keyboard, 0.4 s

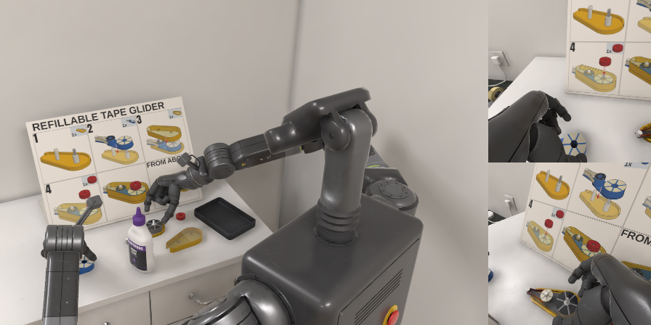R -188 836 1135, -38 83 -41, -72 1 69, 35, tips 15 12 124, 15 81 125, 6 43 73, -10 41 63, -22 40 57. L -342 843 984, 29 84 45, 83 1 -55, 35, tips 15 -12 124, 15 -81 125, 6 -44 73, -10 -40 64, -22 -40 57. Camera 894, 2 51 86, 100 -5 0

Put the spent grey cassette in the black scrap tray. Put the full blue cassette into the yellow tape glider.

R> a6 w4 k1 j1 ring 0 0 1 little -1 0 1 L> a1 r1 w1 e27 l1 ring 0 0 1 little 0 0 1
